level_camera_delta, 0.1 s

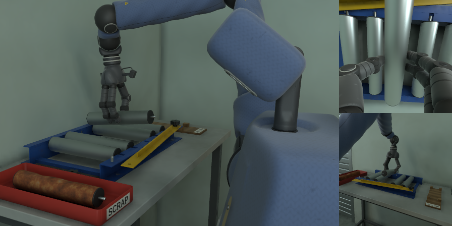R -170 290 1276, 13 99 -4, -40 2 -91, 42, tips 0 -33 176, 15 31 178, -15 31 178. Base. Camera 416, 1 21 98, 100 -3 0

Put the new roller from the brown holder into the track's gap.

R495518489499500500485t500526491i500480494m500480494 B500500500
